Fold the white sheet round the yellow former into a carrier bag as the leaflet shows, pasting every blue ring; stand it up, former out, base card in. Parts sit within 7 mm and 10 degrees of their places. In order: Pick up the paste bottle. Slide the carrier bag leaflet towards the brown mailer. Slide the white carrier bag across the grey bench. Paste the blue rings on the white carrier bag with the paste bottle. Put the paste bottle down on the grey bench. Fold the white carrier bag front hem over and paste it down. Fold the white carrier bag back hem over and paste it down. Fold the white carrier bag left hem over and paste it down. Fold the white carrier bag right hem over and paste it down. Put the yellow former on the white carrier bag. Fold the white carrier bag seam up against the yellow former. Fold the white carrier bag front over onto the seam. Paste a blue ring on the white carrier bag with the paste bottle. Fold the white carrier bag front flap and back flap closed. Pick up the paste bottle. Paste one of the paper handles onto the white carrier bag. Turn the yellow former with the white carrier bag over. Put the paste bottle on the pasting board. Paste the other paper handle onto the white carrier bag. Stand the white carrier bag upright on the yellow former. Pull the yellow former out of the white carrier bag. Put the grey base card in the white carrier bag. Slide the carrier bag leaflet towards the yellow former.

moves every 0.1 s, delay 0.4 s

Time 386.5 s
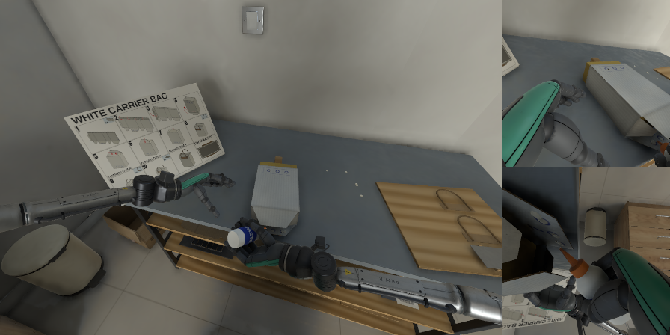C543 R498617321433473570451586487003t515534623i521555625m504549623r488551620l473588610e609576257 L479619346576561480467510406096t515512623i521394624m504394625r488393621l472396602e390554273 E500534

hold
hold
hold
R500500500
R500501500
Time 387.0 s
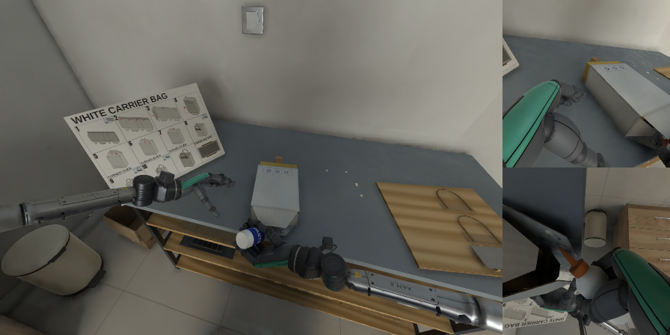C543 R499618321433473569451586487003t515534623i521555625m504549623r488551620l473588610e610577253 L479619346576561480467510406096t515512623i521394624m504394625r488393621l472396602e390554273 E500534

R500501500
hold
hold
R497497498
R495492493
R494484480t503515496r500498499
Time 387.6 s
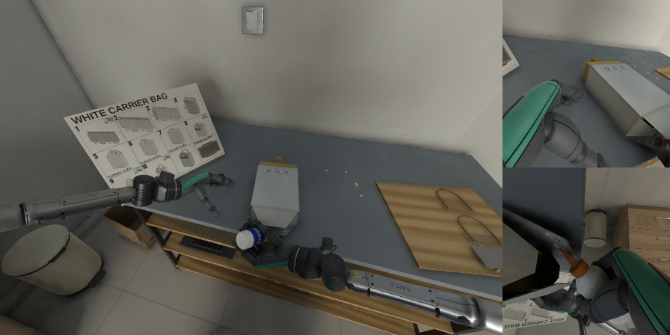C543 R499618322433473569451586487003t515534623i521555625m504549623r488551620l473588610e610578253 L479619346576561480467510406096t515512623i521394624m504394625r488393621l472396602e389554273 E500534

R495479470
R497484477
hold
R499499499
hold
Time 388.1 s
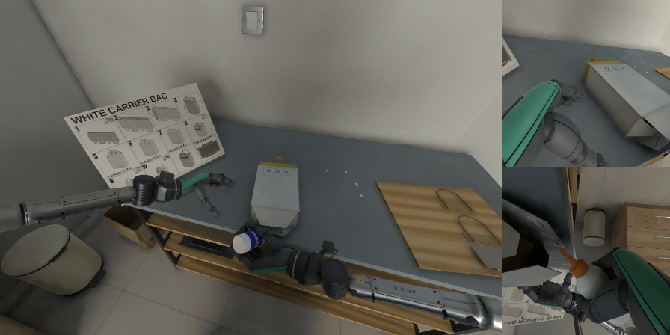C543 R497613314433473570451586487003t515534623i521555625m504549623r488551620l473588610e612573255 L479619346576561480467510406096t515512623i521394624m504394625r488393621l472396602e389554273 E500534

R501497500
R508483502
R517470505
R529468509
R536475512
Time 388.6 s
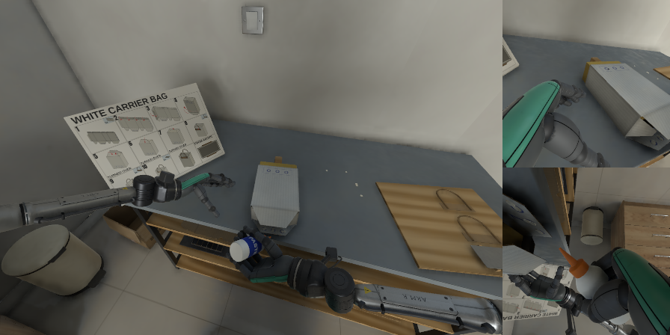C543 R497610312433473570451586487003t515534623i521555625m504549623r488551620l473588610e613572255 L479619346576561480467510406096t515512623i521394624m504394625r488393621l472396602e389554273 E500534

R534483511
R527488509
R524491508
R523492508
R526492509e504503473
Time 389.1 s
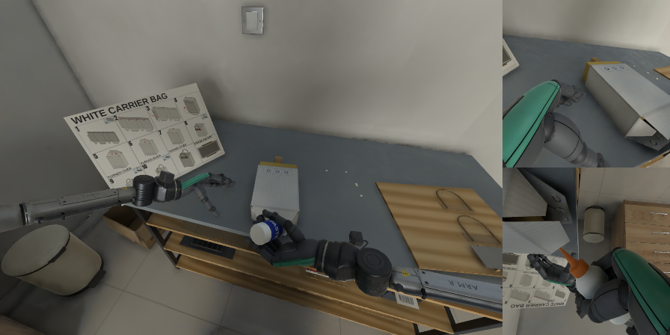C543 R512597317433473570451586486003t515534623i521555625m504549623r488551620l473588610e622558248 L479619346576561480467510406096t515512623i521394624m504394625r488393621l472396602e389554273 E500534

R528491510e504500475
R531491510501501500500
R531489510
R528490510
R527490510
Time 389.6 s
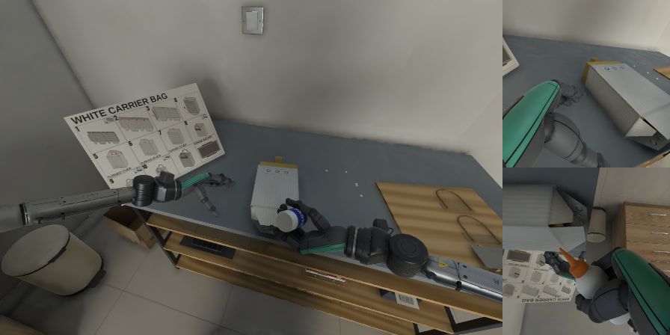C543 R526593321433473569451586486003t515534623i521555625m504549623r488551620l473588610e625556235 L479619346576561480467510406096t515512623i521394624m504394625r488393621l472396602e389554273 E500534

R526490509
R524491513496506506500
R521492520489514514500
R520492525485519521500
R519494526484519524500
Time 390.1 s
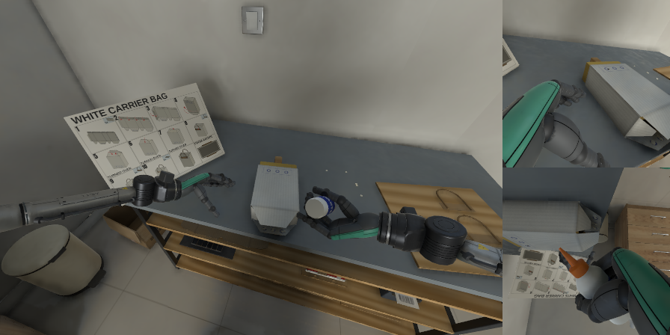C543 R539588325433473569451586487003t515534623i521555625m504549623r488551620l473588610e627547230 L479619346576561480467510406096t515512623i521394624m504394625r488393621l472396602e389554273 E500534

R518495525485518525500
R518496524485517525500i499489496r500499500 Lt500498501i500501500m500501500r500501500
R517497522486516526500 L504493488505497503500t500491501i500505501m500506500r500505500l500503502
R517497522487515527500 L512482469514494507500i500506501r500505500
R516497520487514529500 L519474457520491509500t500494501i500507501m500506500r500505500l500503502
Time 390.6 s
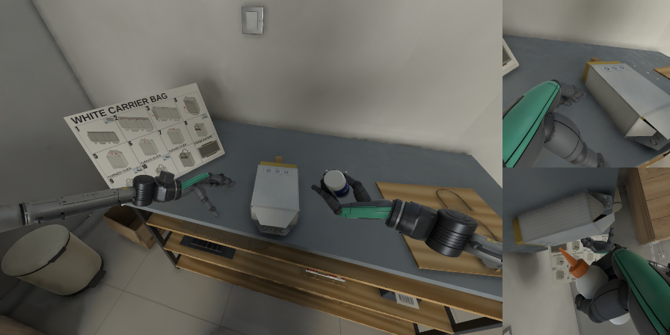C543 R551585338467475591420559488003t516534623i521555625m504549623r488551620l473588610e625556227 L479619346576561480467510406096t515512623i521394624m504394625r488393621l472396602e389554273 E500534

R516498520487514529500 L522473455522490510500m500505500r500505500l501504502
R515500520488513529500 L528480461522491510500e496502492
R514501521489512530500 L534490470522491510500
R514502521490511531500 L542499480522491510500
R513502520491510531500 L548508487521491510500t500503499e540538535
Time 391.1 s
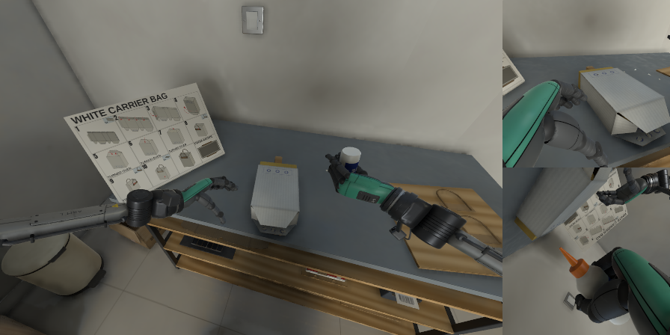C542 R562585351503492600401510504003t516534623i521555624m504549623r488552620l473588610e619571227 L485610332569572506477530407087t515504625i521403626m504402625r488400622l472400605e382551264 E500534

R512503520492509531500 L553514491522491510500t500496501i500504500m500502500e554544538
R511504520492509532500 L554517493522490510500t500499500i500500499m500500501e565546532
R510505520493508532500 L541512495516492507500t500496500i500501500m500501500e553535519
R509506519493507532500 L520505497508496503500t500501499i500497500m500499500
R507507519494507533500
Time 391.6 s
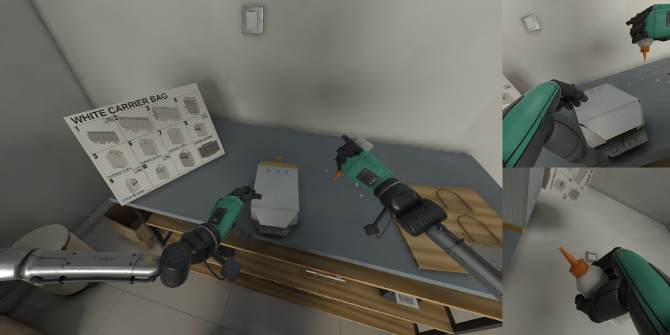C543 R570587361520518596413458525003t516534623i521555624m504549623r488552620l473588610e608587229 L507611323551573546483561423085t515504625i521405626m504404625r488402622l473402606e397565276 E500534

R506507520494507533500 Li500499500
R505509520495507533500
R506509520495506533500
R505510521496506533500
R504511521496506533500
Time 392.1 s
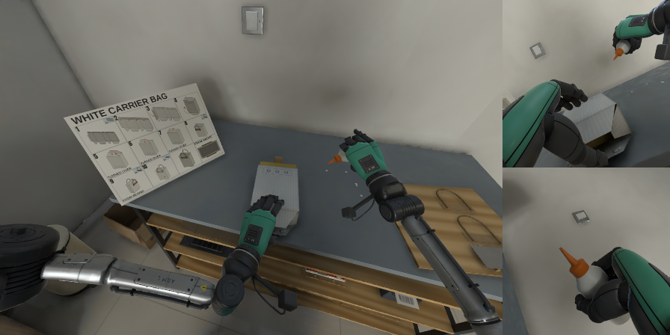C542 R574592372513541590456421542003t516534623i521555624m504549623r488552620l473588610e591599236 L517614322543568560484571431085t515503624i521403625m504403625r488402622l473402606e411575281 E500534

R502512521496506533500
R501512521497506533500
R500513522498506533500
R500514522498506533500
R499514522498505533500
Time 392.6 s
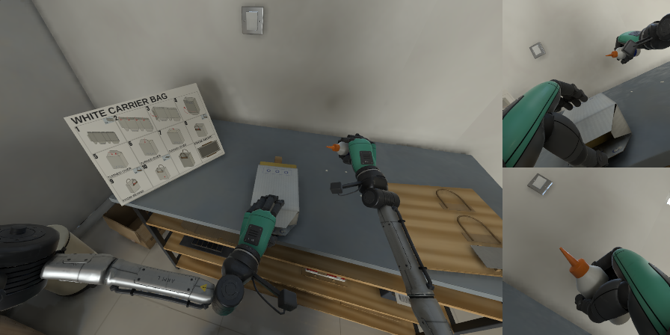C543 R575598383493550586514415551003t516534623i521555624m504549623r488552620l473588610e571605246 L517614322543568560484571431085t515503624i521403625m504403625r488402622l473402606e410575280 E500534

R498514523498505533500
R497514523498506533500e473486528
R496515523498506533500e477484528
R496515523498506533500e481482528
R495514524498507533500e484479529
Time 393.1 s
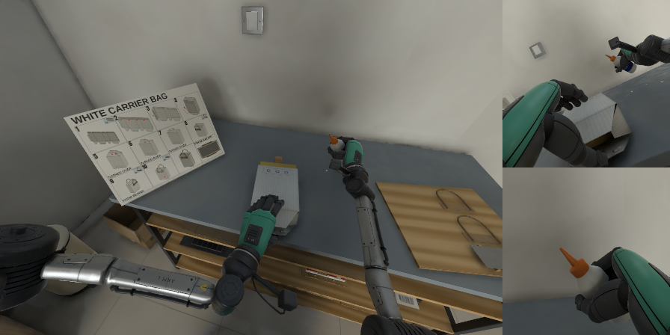C543 R573605396471542586564442550003t516534623i521555624m504549623r488552620l473588610e554602260 L517614322543568560484571431085t515503624i521403625m504403625r488402622l473402606e410575280 E500534

R495510518498505524500e488482522
R497504508499503511500
hold
hold
hold
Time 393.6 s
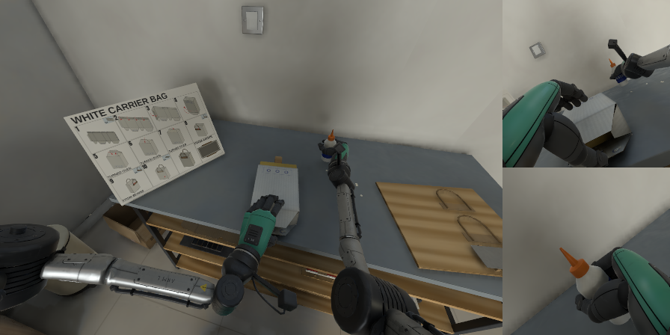C543 R570612407460523589590489543003t515534623i521555624m504549623r488552620l473588610e547593273 L517614322543568560484571431085t515503624i521403625m504403625r488402622l473402606e410575280 E500534

hold
hold
R501499500
hold
hold
hold
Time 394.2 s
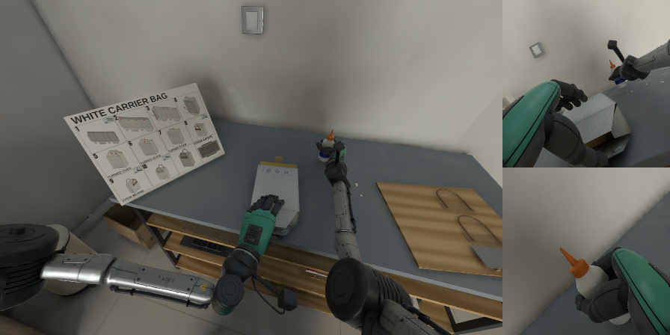C543 R570612408461523589590491542003t515534623i521555624m504549623r488552620l473588610e545593274 L517614322543568560484571431085t515503624i521403625m504403625r488402622l473402606e410575280 E500534

R499512499501500501500
R498523499502499501500
R499524499502499501500
R501514499
R501506499500500500500
hold
Rt500515496i500490497r500498499
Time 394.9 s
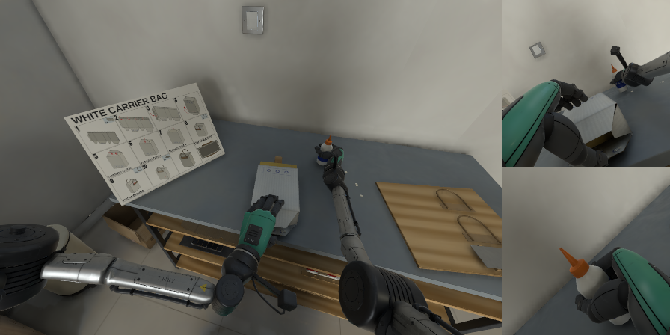C543 R570619408460520590590491542003t516534623i521555624m504549623r488552620l473588610e554593274 L517614322543568560484571431085t515503624i521403625m504403625r488402622l473402606e410575280 E500534

hold
Rt500511497i500492498r500499499
Rt500504499i499497499r500499500l500501500
Rt500500499i499499499m500501500r500501500
Rt500499500i499500499m500502500r500502500l500501500
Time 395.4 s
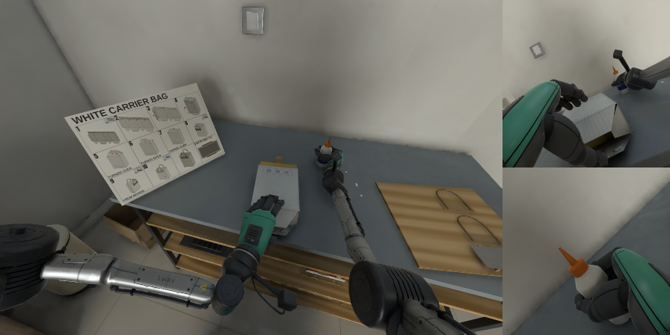C542 R570620408460520590590491542004t517534623i522555625m504549623r488551620l473588610e555593274 L517614322543568560484571431085t515503624i521403625m504403625r488402622l473402606e410575281 E500534

Rt499499500i499501500m500503500r500502500l500502499
Rt499498500i500502500m500503500r500503500l500503499
Rt499494500i500508500m500508501r500508501l501504499
Rt499486501i500517500m500518502r499514501l500509496
Rt499482501i500519501m500523502r499517501l499512495
R500500500t499481501i500519501m500523502r500518501l500509496
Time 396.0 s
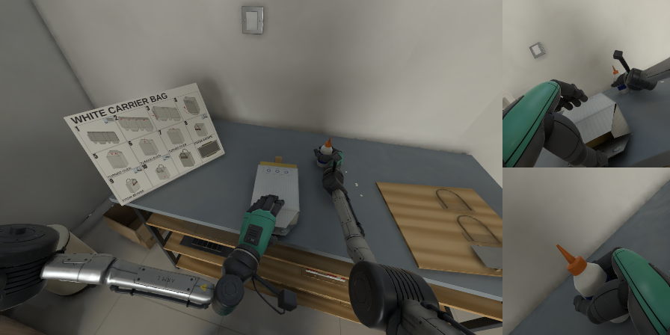C543 R570621408460521589590491542009t517531623i521558625m504552622r488554620l472588610e555593274 L517614322543568560484571431085t515503624i521403625m504403625r488402622l473402606e410575280 E500534

Rt499485500i500514500m500518501r500520501l500507497
Rt500492500r500514500
Rt500498500i500504500r500508499l500502499
Rt500501500
R500499498r500501500l500502499
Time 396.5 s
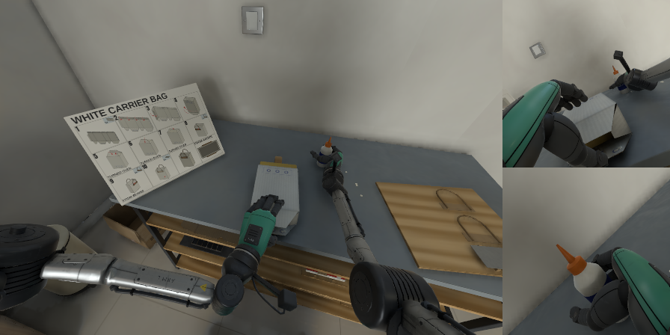C543 R570621408460521589590491542056t515510625i521581626m504580625r487576622l472602604e556593274 L517614322543568560484571431085t515503624i521403625m504403625r488402622l473402606e410575280 E500534

R505497488t500501500
R510495476
R514492469l500499500
R514488468l500498501
R514485469l500498501
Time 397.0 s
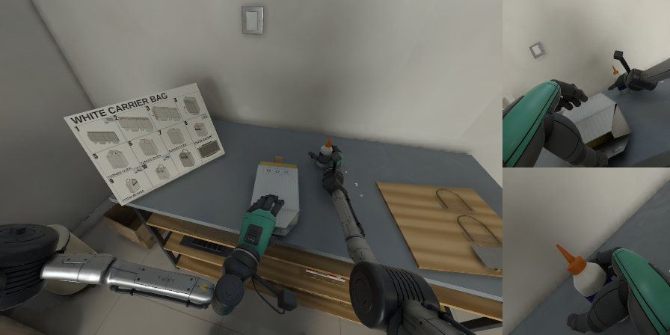C543 R570620407460521589590491542067t515506624i521587626m504587625r487588621l472604602e555595272 L517614322543568560484571431085t515503624i521403625m504403625r488402622l473402606e410575280 E500534

R513484472l500498502e491511475
R509489482l501497502e497507484
Rl500497502e501503494
Rl500497502
Rl500497501
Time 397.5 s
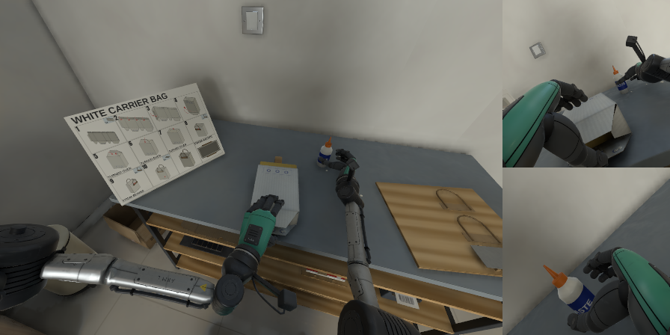C543 R577615391460521589590491542066t515506624i521587626m504587625r487588622l472602603e547603257 L517614322543568560484571431085t515503624i521403625m504403625r488402622l473402606e410575281 E500534

Rl500496502
Rl500498501
R499500500l500499501
Rl500498501
Rl500497501
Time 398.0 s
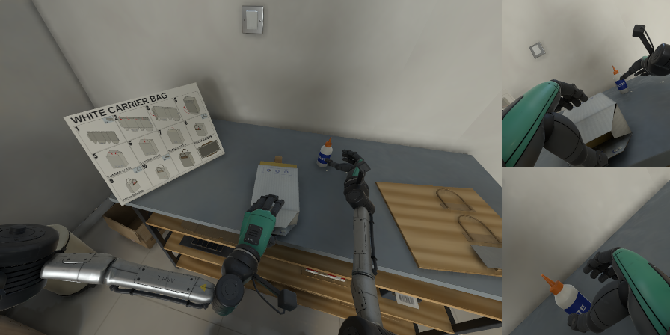C543 R579613388460521589590491542066t515506624i521587626m504587625r487588622l473595607e547604255 L517613322543568560484571431085t515503624i521403625m504403625r488402622l473402606e410575280 E500534

Rl500497501
hold
hold
Ri500501500m500499500
Rt500496500i499505500m500488496r500493499l500498501
Rt500489500i497512500m501466480r501473490l502481502
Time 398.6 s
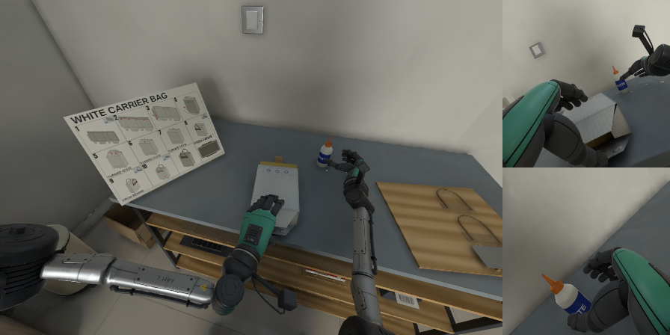C543 R578613388460521589590491542066t515506625i521587626m504587625r487588622l472590609e547604255 L517613322543568560484571431085t515503624i521403625m504403625r488402622l473402606e410575280 E500534

Rt500484499i495515499m502462462r502456467l506456489
Rt500486498i495512498m502474460r502463453l507452463
Rm501490475r502483463l503474453
Rl500495466
Ri500501500m500499494
Rr500500495l501501495
Rr500501495
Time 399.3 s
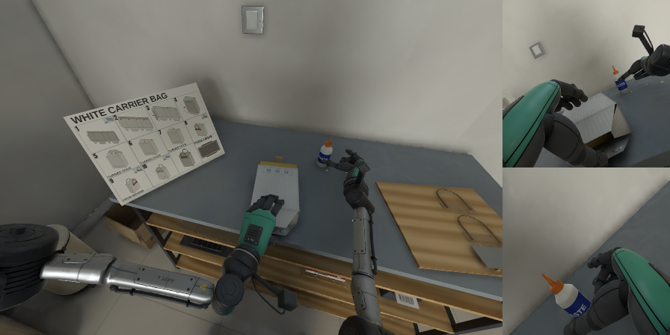C543 R578613388460521589590491542071t515489623i515605624m506545583r489540580l479538584e547604255 L517613322543568560484571431085t515503624i521403625m504403625r488402622l473402606e410575280 E500534

hold
R494495491498497497500t500511502i500495502e500503490
R484487475493490492500t500517502i500489502e507510473
R477480463490485489500t500515501i500485501e520513461
R474479459490483488500t500511500i500488500e537511458
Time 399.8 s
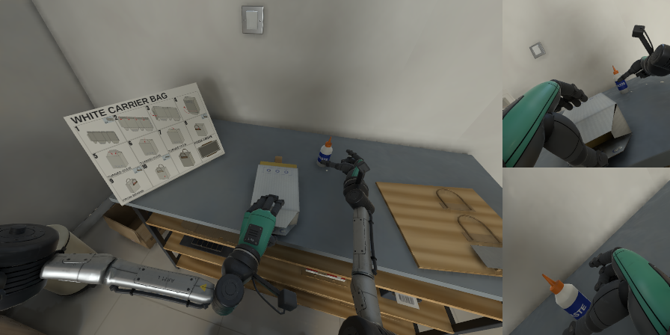C543 R578613388460521589590491542072t515487623i515606624m506543575r490540566l479539559e547604255 L517613322543568560484571431085t515503624i521403625m504403625r488402622l473402606e410575280 E500534

R472479459490482487500t500510500i500490500e551506461 L500504501499501501500
R471480460489482487500t500513500i500488500e560499467 L500514504498501501500
R470483461488482487500t500511500i500489500e554494475 L500518506496501501500
R468487461489481487500t500503500i500495500 L501513505494501500500
R465492463489481487500t500501500i500495500 L500507503495500500500
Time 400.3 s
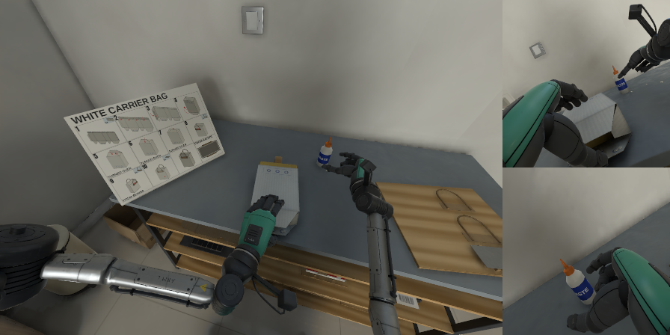C542 R567605370447543573575483564042t515508625i515587626m506543575r490540566l479539559e559609238 L517614322543568559483570431085t515503624i521403625m504403625r488402622l473402606e410575281 E500534

R463498466489481487500t500498500i500498500
R461505468488482487500t501506499i501492499m500500499r500500499
R460510470488482487500t500502500i500499500m500501500r500499500
R459512471489482487500t500506499i500494499m500501499r500500499 Lr500502500
R458513471489481487500t499499500i499502500m500501500r499500500 Lm500502500
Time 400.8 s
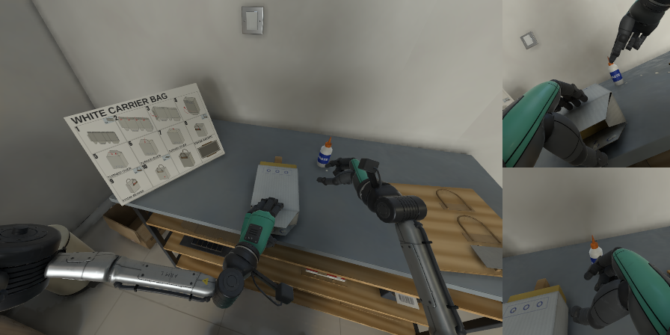C542 R551601351442566547550483585028t515517625i515576626m506543575r490540566l479539559e579606229 L517620324543572554482566427085t515503624i521403625m504402625r488402621l473402606e411575281 E500534

R467509477491485490500t500499500r499500500
R484504489m500500501r500500501 Lm499502500r499502501
R496501497 Lr499503501
R500500500499499500500 Lm499503501
hold
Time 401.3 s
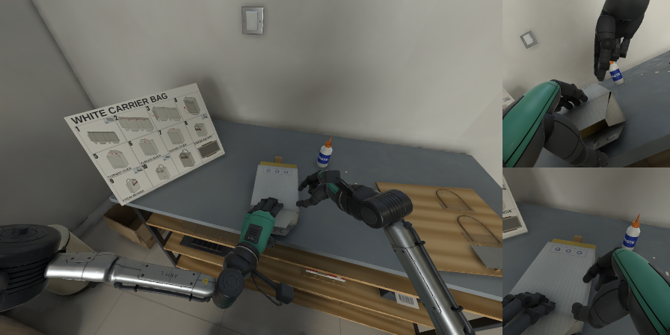C542 R531607334450585515518494598022t515521624i515572625m506544574r490540566l479539559e584604233 L517620324543572554483566427085t515503624i521403625m504402625r488402621l473402606e411575281 E500534

hold
R499502501 L499503501
R499505501501499500500 L499504501m500503500
R499506500506500498500 Lr500503500
R499506498512501496500 L500504501
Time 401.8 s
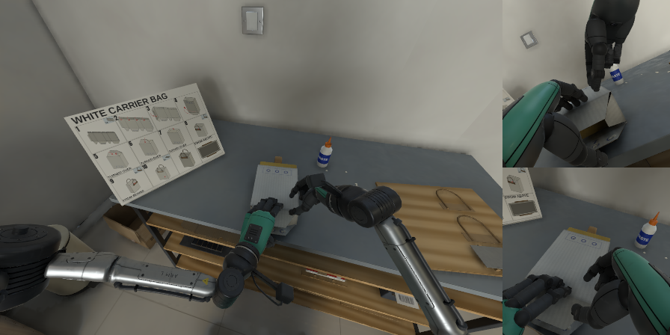C542 R528608333452587510515496599024t515519624i515574625m506544575r490540567l479539559e584603234 L517620324543572555482566427085t515503624i521403625m504403625r487402622l473402606e411575281 E500534

R499506497515501495500 Lr500503501
R499506497516500495500
R500506497518501495500
R500506497521501495500 Lm500504501
R499506497521501496500 Lr500504500
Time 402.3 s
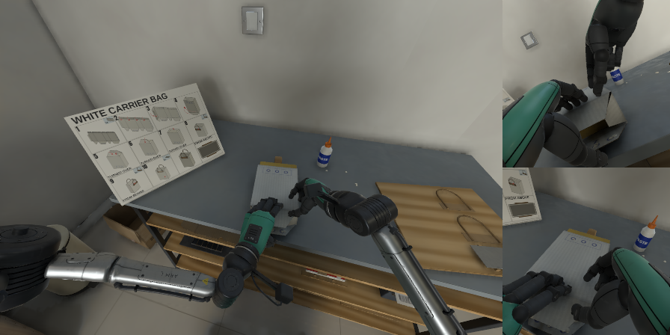C542 R528611333456587523514481597025t515519624i515574625m506544575r490540567l479539559e584604227 L517620324543572555483566427085t515503624i521403625m504402625r487402621l473402606e411575281 E500534

R499506499520501497500
R500505501517501498500
R501505503514500498500
R501504505509500499500
R501503506505500499500 Lm500505501
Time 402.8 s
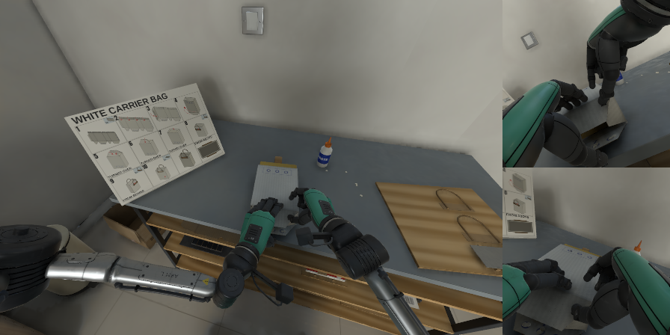C542 R528613332463578550512451586025t515519624i515574625m506544575r490540567l479539559e579603210 L517620324543572555483566427085t515503624i521403625m504402625r487402622l473402606e411575281 E500534

R501501506
R502500507498500501500
R501502508488500502500t499501500 Lm500505500
R501504508479500503500t499502500 Lr500504501
R501504506478500503500
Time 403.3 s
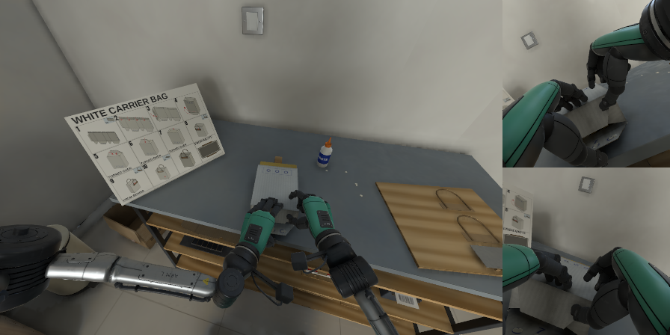C542 R528614334465569564510435576026t515518624i515574625m506544575r490540567l479539559e574604207 L517620325543572555483566427085t515503624i521403625m504403625r487403621l473402606e411575281 E500534

R500504505481499503500t499503500
R500503503489499502500
Rt499504499
L500504500
Rt500506499i500497500m500500499r500500499 Lm499505501
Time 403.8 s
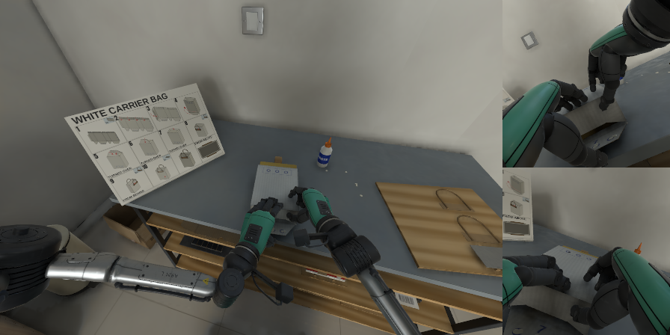C542 R528615337461582541513460591027t515517625i515574625m506544575r490540567l479539559e583604220 L517620325543572555483566427085t515503624i521403625m504403625r488403622l473402606e411575281 E500534

Rt501509499i501493499m500500498r500500498l500500499 L500504500499500500500
Rm500500497r500500497l500500497 L500503498504500500500
Rm500500497r500500497 L499502496509499500500
Rm500500497r500500497l500500498 L499500494512499499500m500505500
Rt500508499i500493499m500500497r500501498l500501498 L500498495514499499500r500501500e506507498
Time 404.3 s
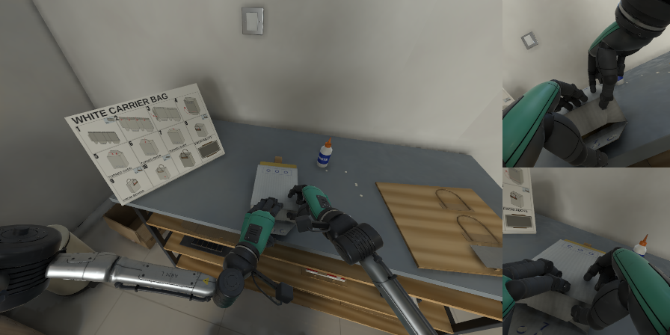C542 R529615337460583539513463592026t515518624i515575625m506544574r490540566l479539559e583604222 L517620325543571555483566427085t515503624i521403625m504403625r488403622l473402606e411575281 E500534

Rt500510499i500492499m500500497r500501498 L500499499513499499500m501499499r500498500
Rt500511498i500490499m500500497r500501497l501501498 L501501502510500499500m501496499r500497499
Rt501512498i501489499m500500497l500501498 L501501508506500499500m500496500
Rt500510499i500491499m500500497r500501497l500501498 L502499514m500497500
Rt500507499i500493499l500501498 L502497520495500501500r500499500
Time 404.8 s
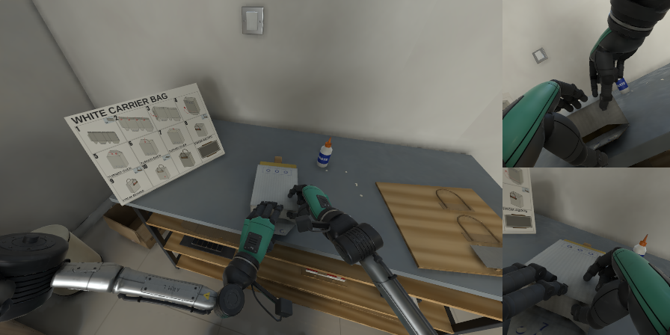C542 R529615337460583539513463592025t515519624i516574625m506544569r490541562l478540555e583604222 L517619323543559569484580441083t515503624i521403625m503408626r488406622l473402606e414579279 E500534

Rt500504499i500495499l500500499 L503496525489500502500t499494501
Rt501502499i500496499m500500501l501499501 L503495526488500501500t498490502e498486510
Rt501502500i500497500m500500502r500500502l501499502 L502494524490500500500t497485503e499486510
Rt501502500i500498500m500500503r500499503l501499503 L502492522492500499500t495479504
Rm500500503r500499503 L502490521493500499500t494474505
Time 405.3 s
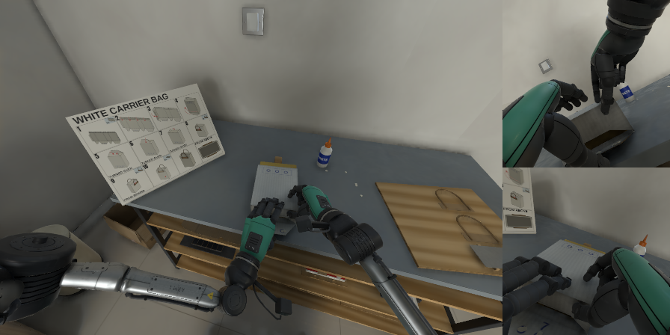C542 R529615337461583539513462592023t515521624i515574625m506544565r490542558l478542552e584604222 L518618328543561566483578439096t518514622i521403625m504403625r487403621l473402606e414578281 E500534

Rt500502500m500500503r500500502l500499502 L503496516493501500500t496481502
Ri499498500m500500503r500500502 L502496511494500500500
Rl500500501 L501496509496500500500t500496500
L501498508497500500500t501500500
L501500508494501500500t501502500
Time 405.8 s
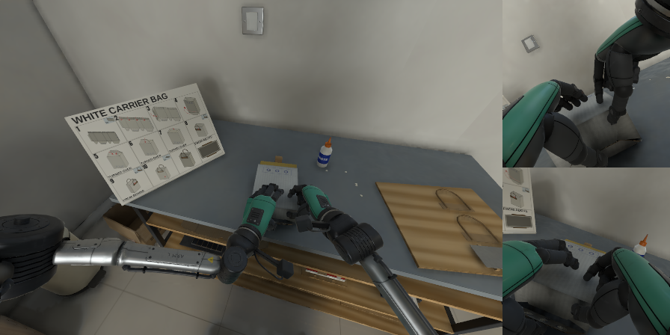C543 R529615337460583539513463592025t516520624i516575625m506544569r490541561l479540556e583604221 L519616336543573554482565426078t513496625i521403625m504403625r487403621l473402606e413571284 E500534

L501503507491501500500t501504499
Rm500500501r500500501l500500501 L500505506490501500500t502504499e500490505
L500506504490501499500t501504499
L500503502493501499500t501505500
Rm500500501r500500501 L500502501497500500500
